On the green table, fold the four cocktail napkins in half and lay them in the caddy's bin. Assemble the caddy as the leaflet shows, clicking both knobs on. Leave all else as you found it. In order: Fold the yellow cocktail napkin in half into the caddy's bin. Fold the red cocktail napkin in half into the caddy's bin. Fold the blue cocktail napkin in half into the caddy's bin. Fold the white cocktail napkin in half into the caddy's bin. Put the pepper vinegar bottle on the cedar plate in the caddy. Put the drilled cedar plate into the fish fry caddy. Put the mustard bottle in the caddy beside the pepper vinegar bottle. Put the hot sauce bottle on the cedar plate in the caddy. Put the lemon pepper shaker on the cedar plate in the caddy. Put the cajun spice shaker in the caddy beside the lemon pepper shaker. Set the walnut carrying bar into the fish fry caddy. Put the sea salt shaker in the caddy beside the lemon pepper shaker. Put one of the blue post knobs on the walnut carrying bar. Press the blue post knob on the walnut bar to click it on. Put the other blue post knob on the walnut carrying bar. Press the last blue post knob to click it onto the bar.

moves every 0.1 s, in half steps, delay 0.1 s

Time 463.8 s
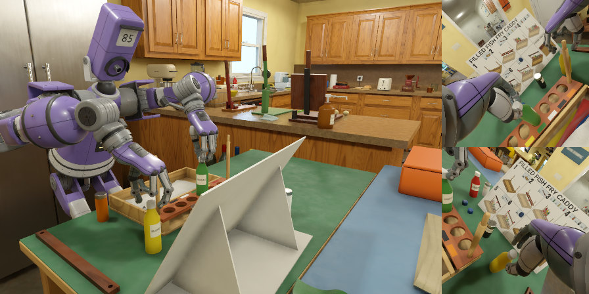C515 R461573403500600500597500476041t515519624i523575625m506575625r490540566e367539428 L487564457500600500440500580012t515467624i524439625m507440625r490457556e485521552

R500506500 L500510500
L500510500
L500512500
L500512500
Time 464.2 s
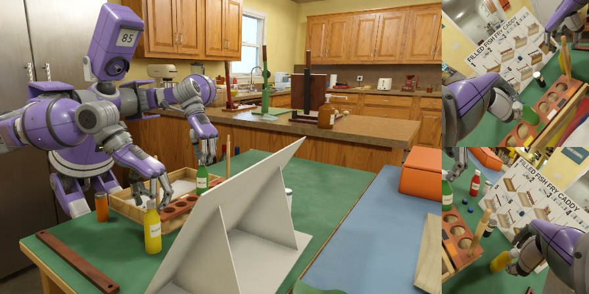C515 R461574403500600500597500476041t515519624i523575625m506575625r490540566e367539428 L487567457500600500440500580012t515467624i524439625m507440625r490457556e486522552

L500510500
L499508501
L499508501
L500510500e501498501
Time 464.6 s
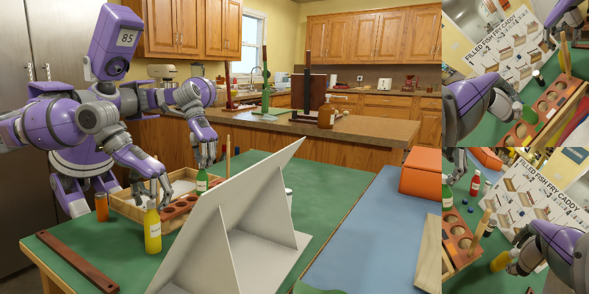C515 R461574403500600500597500476041t515519624i523575625m506575625r490540566e367539428 L487569457500600500440500580012t515467624i524439625m507440625r490457556e486523552

L500508500
L500506500
L500506500
L500508500
